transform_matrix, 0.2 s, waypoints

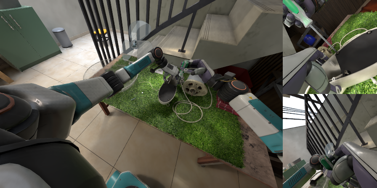R 629 89 269, -25 95 -17, 92 29 28, 10, tips 15 32 122, 22 60 122, 4 56 121, -12 57 119, -27 56 107. L 697 131 94, 20 -15 -97, -13 97 -18, 71, tips 15 -6 122, 21 -96 121, 3 -89 123, -13 -87 119, -28 -88 105. Camera 175 42 544, 53 35 -77, 55 -84 0
right matrix: -0.317 0.916 -0.246 0.629 0.084 0.286 0.955 0.089 0.945 0.282 -0.167 0.269; gripper: 0.010; thumb: 0.015 0.032 0.122; index: 0.022 0.060 0.122; middle: 0.004 0.056 0.121; ring: -0.012 0.057 0.119; little: -0.027 0.056 0.107
left matrix: -0.971 -0.134 0.198 0.697 -0.165 0.975 -0.151 0.131 -0.172 -0.179 -0.969 0.094; gripper: 0.071; thumb: 0.015 -0.006 0.122; index: 0.021 -0.096 0.121; middle: 0.003 -0.089 0.123; ring: -0.013 -0.087 0.119; little: -0.028 -0.088 0.105

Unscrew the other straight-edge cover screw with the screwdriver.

right matrix: -0.302 0.949 -0.093 0.630 0.103 0.130 0.986 0.088 0.948 0.288 -0.137 0.268; gripper: 0.000; thumb: 0.013 0.060 0.109; index: 0.021 0.046 0.118; middle: 0.005 0.045 0.115; ring: -0.012 0.052 0.117; little: -0.027 0.056 0.108
left matrix: -0.971 -0.135 0.199 0.697 -0.167 0.974 -0.153 0.130 -0.173 -0.182 -0.968 0.093; gripper: 0.056; thumb: 0.016 -0.020 0.122; index: 0.021 -0.091 0.122; middle: 0.004 -0.081 0.123; ring: -0.013 -0.085 0.120
